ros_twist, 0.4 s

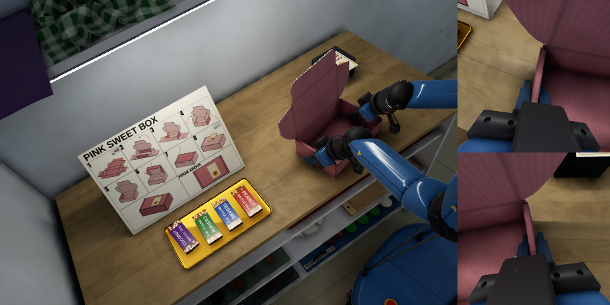R 492 -113 31, 60 -5 -80, -1 -100 6, 17. L 487 115 28, 60 8 -80, 4 -100 -7, 16. Base. Camera 82 612 927, 55 -30 -78, -66 -72 -19

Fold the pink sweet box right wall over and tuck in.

right_twist: {linear: {x: 0.001, y: 0.001, z: -0.021}, angular: {x: 0.01, y: 0.01, z: 0.00}}
right_gripper: {position: 0.031}
left_twist: {linear: {x: 0.000, y: 0.000, z: 0.000}, angular: {x: 0.00, y: 0.00, z: 0.00}}
left_gripper: {position: 0.014}
cmd_vel: {linear: {x: 0.000, y: 0.000}, angular: {z: 0.000}}
